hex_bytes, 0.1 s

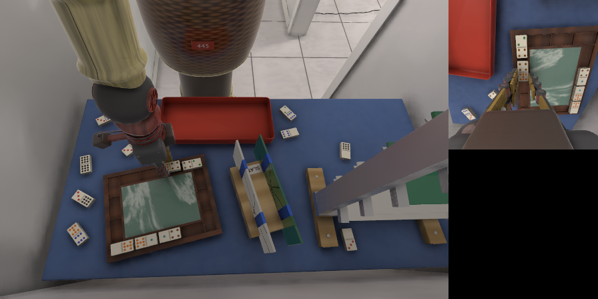R -128 559 208, 0 100 -1, 24 -1 -97, 24. Base. Camera 1374, 3 91 41, 100 -4 0

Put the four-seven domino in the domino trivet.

8007FF817800800800E3D800800800
